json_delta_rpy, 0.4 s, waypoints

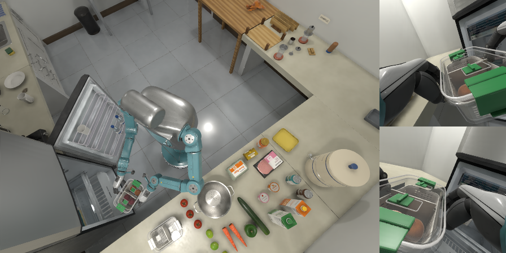R 583 -75 709, 40 34 -85, 91 -18 36, 26, tips 14 27 124, 20 67 125, 4 69 125. L 561 71 707, 40 -34 -85, -91 -18 -36, 30, tips 15 -24 125, 21 -69 126, 4 -69 125. Base. Camera 297 417 1974, -29 -22 -93, -49 87 -6

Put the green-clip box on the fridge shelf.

{"right": {"position": {"x": 0.2, "y": 1.4, "z": 1.5}, "rotation": {"roll": 0.0, "pitch": -0.1, "yaw": 0.1}, "grip": 0.29, "thumb": {"thumb_x": 1.2, "thumb_y": -0.7, "thumb_z": 0.3}, "index": {"index_x": 0.3, "index_y": 0.8, "index_z": 0.1}, "middle": {"middle_x": 0.0, "middle_y": -0.3, "middle_z": 0.0}}, "left": {"position": {"x": -0.3, "y": -2.5, "z": 1.8}, "rotation": {"roll": 0.1, "pitch": -0.2, "yaw": -0.3}, "thumb": {"thumb_x": 1.0, "thumb_y": 0.0, "thumb_z": -1.0}, "index": {"index_x": 0.0, "index_y": 0.0, "index_z": -1.0}, "middle": {"middle_x": 0.1, "middle_y": 0.3, "middle_z": -0.5}}, "base": {"forward": 0.6, "left": 0.0, "turn_left": -11.4}}
